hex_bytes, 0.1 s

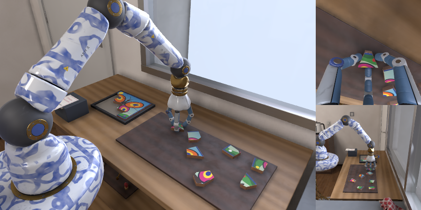R 76 549 768, 0 100 0, 72 0 -69, 37, tips 0 -26 147, 23 13 147, -23 13 147. Base. Camera 576, -1 51 86, 100 2 0

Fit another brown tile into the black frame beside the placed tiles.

800800800800800800C5F8007F47F481580E7F47E48157F4800800800
